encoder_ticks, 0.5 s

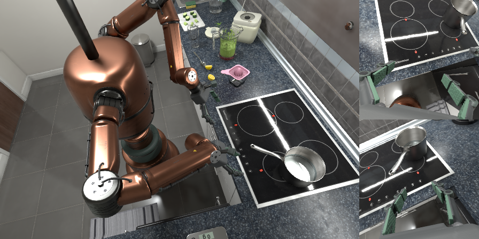R joints -27 102 18 113 -111 44 -134, 513 -518 1013, 63 -13 -77, -21 -98 -1, 81. L joints 131 13 -115 110 69 -38 109, 507 -233 1029, 46 -27 -85, -50 -87 1, 137. Torso joints 427. Camera 284 -817 1884, 3 57 -82, 97 -21 -11
1743,3205,2258,3338,785,2545,529,81,3541,2200,742,3299,2830,1621,3292,137,427

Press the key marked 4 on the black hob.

1701,3116,2372,3370,784,2632,470,138,3539,2199,741,3298,2828,1620,3293,138,429
